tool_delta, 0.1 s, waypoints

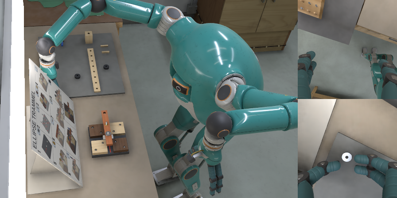R -299 1316 1248, 1 100 -2, -65 2 76, 24, tips 0 -21 130, 12 20 131, -12 20 131. L 274 1101 729, 0 100 0, -46 0 89, 126, tips 0 75 145, 12 -74 147, -12 -74 147. Base. Camera 1339, 7 73 68, 100 -9 0

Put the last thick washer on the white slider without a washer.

R500500515499500499501t500501500i500499500m500500500 L500500500 B500500500
